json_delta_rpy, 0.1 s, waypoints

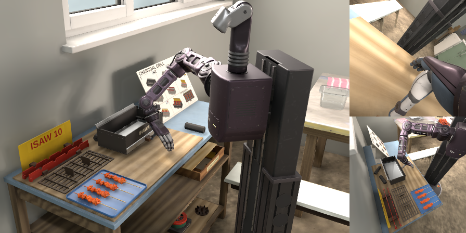R 224 -388 33, 6 -6 -100, -64 77 -8, 81, tips 13 -21 98, 18 99 98, 4 99 100, -11 99 96, -24 96 79. Base. Camera 489 1067 844, -20 -89 -41, -98 21 2

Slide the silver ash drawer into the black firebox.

{"arm": {"position": {"x": 1.0, "y": 22.3, "z": 36.6}, "rotation": {"roll": 0.6, "pitch": 0.1, "yaw": -6.0}, "thumb": {"thumb_x": -1.3, "thumb_y": -8.3, "thumb_z": -5.4}, "index": {"index_x": 0.0, "index_y": 1.4, "index_z": -0.9}, "middle": {"middle_x": 0.0, "middle_y": 1.4, "middle_z": -0.9}, "ring": {"ring_x": 0.1, "ring_y": 1.2, "ring_z": -0.9}, "little": {"little_x": 0.0, "little_y": 1.4, "little_z": -1.4}}, "base": {"forward": 0.5, "left": 0.1, "turn_left": 0.0}}
